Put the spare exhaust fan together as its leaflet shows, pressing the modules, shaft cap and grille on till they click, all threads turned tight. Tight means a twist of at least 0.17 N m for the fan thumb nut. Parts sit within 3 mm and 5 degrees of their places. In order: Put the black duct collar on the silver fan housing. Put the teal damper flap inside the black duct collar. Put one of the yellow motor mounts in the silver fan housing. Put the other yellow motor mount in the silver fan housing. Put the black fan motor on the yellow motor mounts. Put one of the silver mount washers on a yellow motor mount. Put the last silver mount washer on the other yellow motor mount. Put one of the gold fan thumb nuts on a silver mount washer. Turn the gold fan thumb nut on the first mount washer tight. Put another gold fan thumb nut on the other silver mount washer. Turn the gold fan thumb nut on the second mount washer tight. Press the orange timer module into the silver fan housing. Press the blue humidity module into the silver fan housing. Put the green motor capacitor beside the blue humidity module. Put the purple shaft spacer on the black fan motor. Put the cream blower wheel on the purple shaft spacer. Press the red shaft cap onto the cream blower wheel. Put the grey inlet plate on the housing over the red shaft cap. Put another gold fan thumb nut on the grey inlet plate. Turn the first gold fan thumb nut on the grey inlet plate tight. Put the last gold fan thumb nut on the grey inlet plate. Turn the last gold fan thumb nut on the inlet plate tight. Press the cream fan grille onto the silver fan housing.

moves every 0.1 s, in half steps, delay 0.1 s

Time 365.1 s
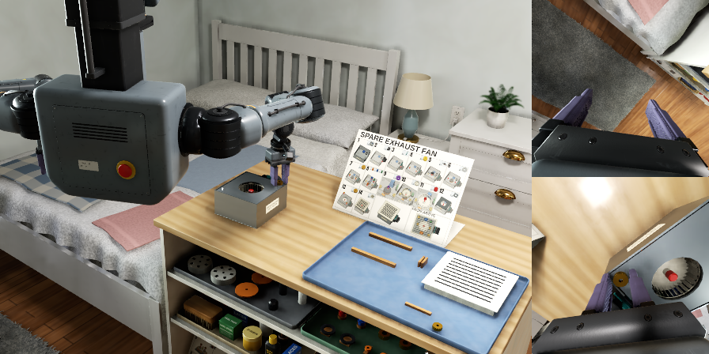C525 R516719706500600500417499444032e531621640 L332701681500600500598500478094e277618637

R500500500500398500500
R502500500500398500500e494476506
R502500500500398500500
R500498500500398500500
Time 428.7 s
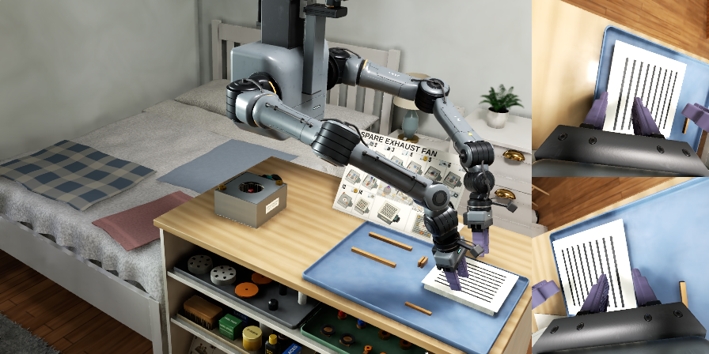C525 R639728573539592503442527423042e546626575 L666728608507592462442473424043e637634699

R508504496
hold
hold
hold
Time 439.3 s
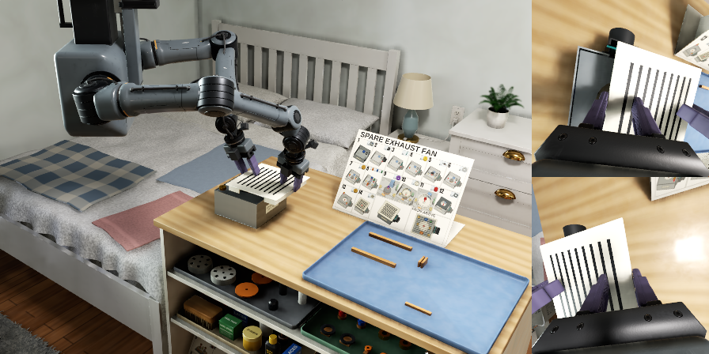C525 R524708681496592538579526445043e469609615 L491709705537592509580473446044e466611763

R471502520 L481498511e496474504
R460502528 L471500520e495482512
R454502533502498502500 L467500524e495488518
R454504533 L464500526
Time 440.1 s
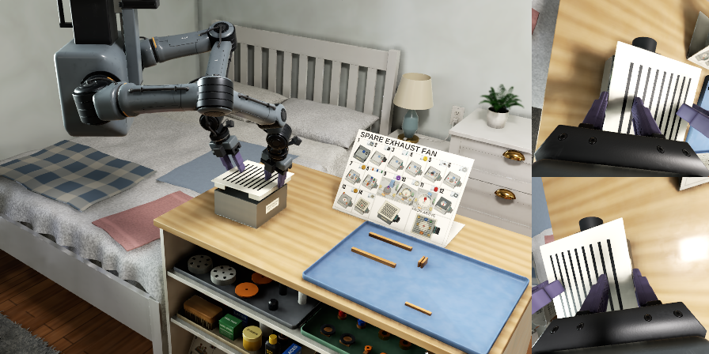C525 R510710691496592538579526445043e469609614 L478710714537592509580473446044e464604766

R490514507 L500510500e502510498
R494510506 L504508496
R494506506
hold
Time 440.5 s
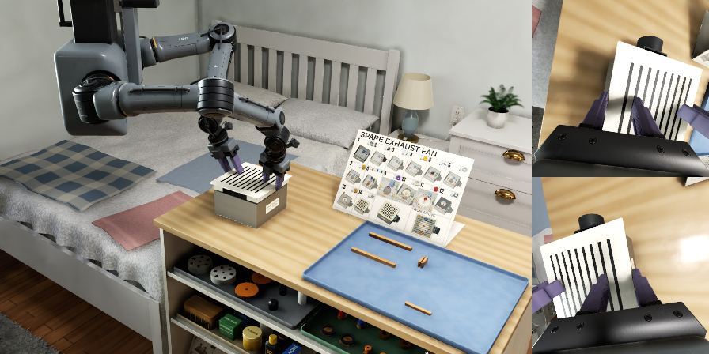C525 R509712691496592538579526445043e469610614 L476713715537593509580473447044e464605766

R494500506
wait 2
L506498498
R494502506 L506500498
R494504506 L506502496
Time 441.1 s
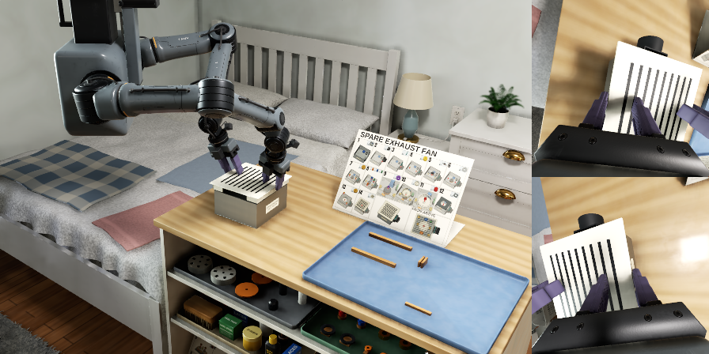C525 R509712692496592538579526445043e469610614 L476713715536593509580474447044e464605766

R494506504 L506502496
R494506504 L506504496
R496506506 L506504496
R496506506 L506502496
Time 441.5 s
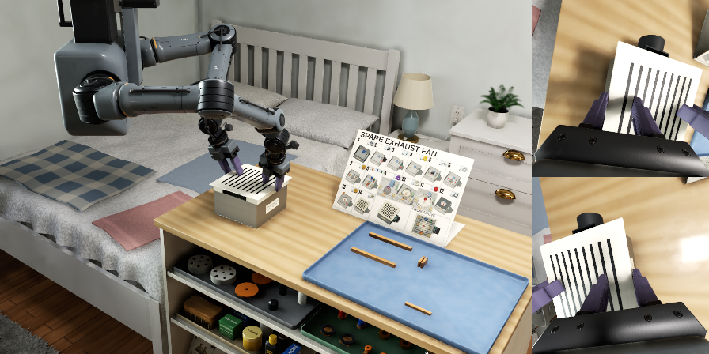C525 R509714691496592538579526445043e469611614 L476714715536593509580474447044e465606766

L506500498
L506500498
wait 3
R494502506
L506500496
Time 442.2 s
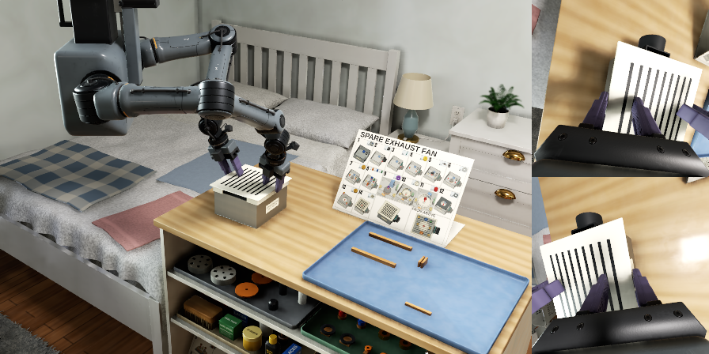C525 R509714692495592538579526445043e469612615 L476715715536593509580474447044e465607766

R494504504 L506504496
R494506504 L506504496
R494508506 L504506496
R494510506 L504510498
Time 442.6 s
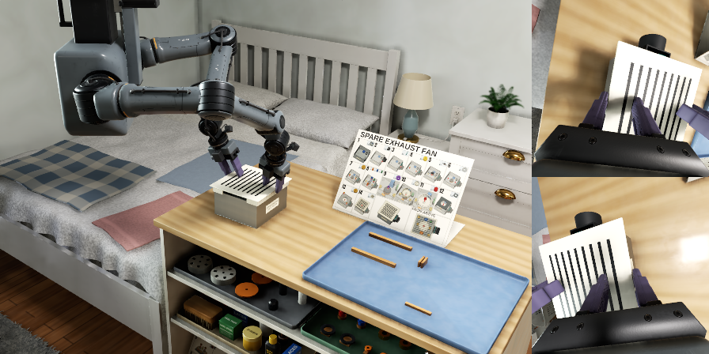C525 R510715691496592538579526445043e469612615 L477715715537593509580473447044e465607766

R494512506 L504512498500500498500
hold
R494510506
hold
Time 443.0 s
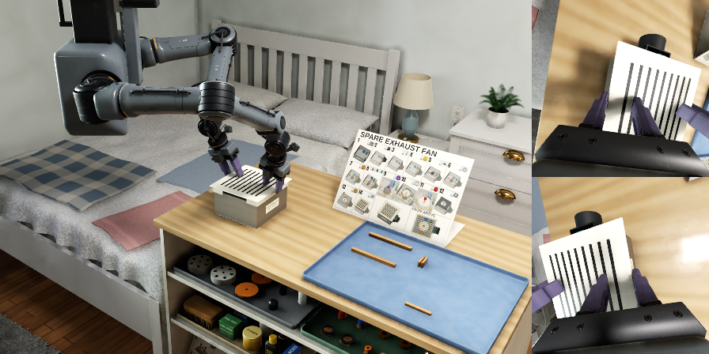C525 R509715691495592538579527446043e469612615 L477715715538592509580473447044e465608766

hold
R494508506 L506508498
R494504506 L506504498
R494500506 L506500498
R494496506 L506496498
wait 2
R498496504 L504496498
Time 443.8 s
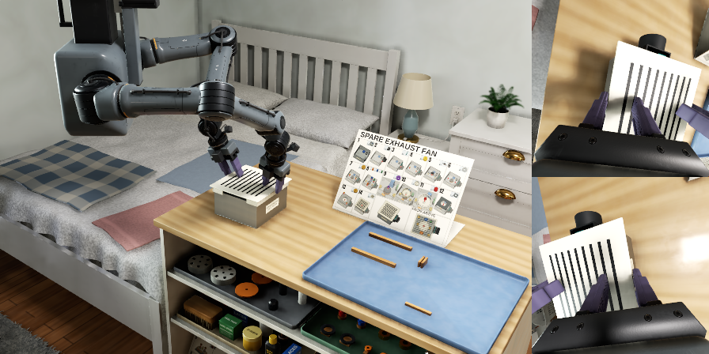C525 R509715691495592538579527445044e469612615 L476715715537592509580473447044e465608766

R500496502 L500496502
R506494498 L496494506
R510492495 L489492509
R515480491 L485482511
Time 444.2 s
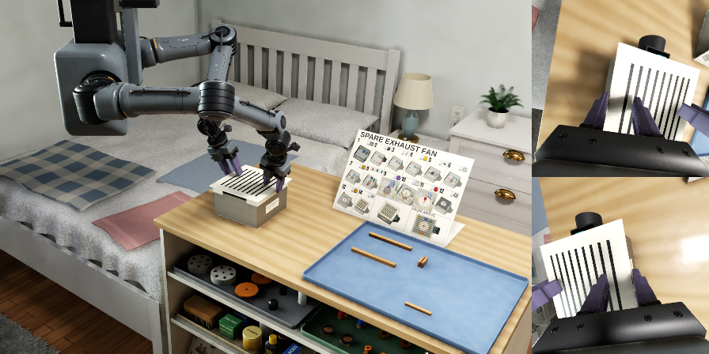C525 R510714691495592539580527446042e469612615 L476714715538592509580473447043e465607766

R515464489500500500540 L485466509500500500540
R515444491500500500540 L488444507500500500540e487454513
R513430491500500500540 L488430507500500500540e480426507
R515420491500500500540 L487422509500500500540e472410506
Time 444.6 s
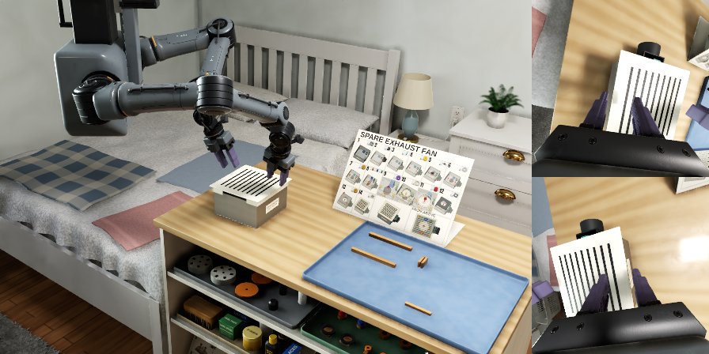C525 R513705689495592539579527446046e468608613 L473705717538592509580472447043e463601769

R512418493500500502540 L487420509500500500540e469422514
R508434494 L490434507500500502540e473446519
R506454494 L494452506500500502527e479468515
R504476498 L496476502
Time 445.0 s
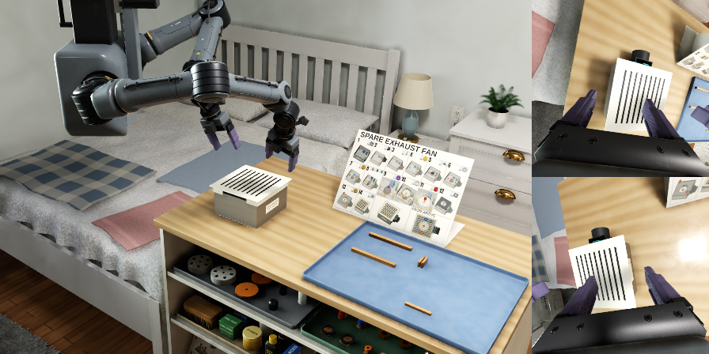C525 R516689687494592539579528446089e466598611 L470689719538592508580472447083e457585772

hold
L500500500
hold
hold
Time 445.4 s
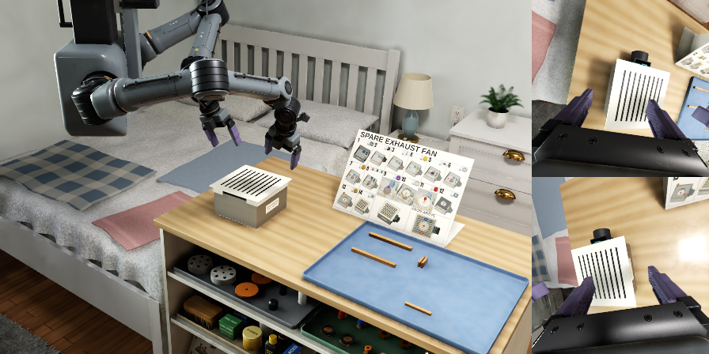C525 R516687687494592539579528446093e466597611 L470687719537592508580473447094e456583773

hold
hold
hold
hold
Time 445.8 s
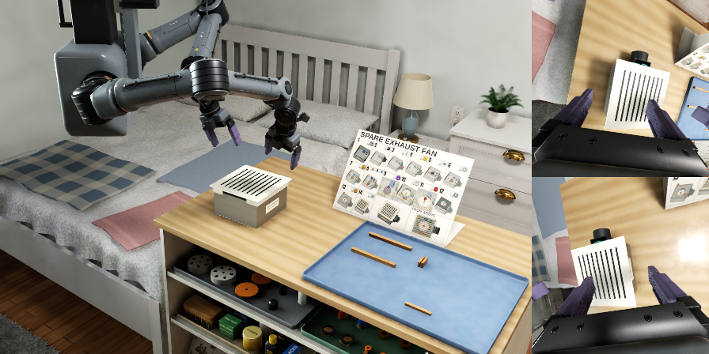C525 R516687687494592539579528446093e466597611 L470687719537592508580472447094e456583773

hold
hold
hold
hold
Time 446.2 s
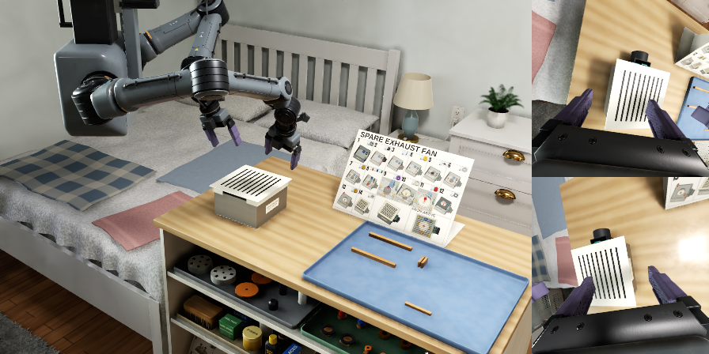C525 R516687687494592539579528446093e466597611 L470687719537592508580472447094e456583773

done
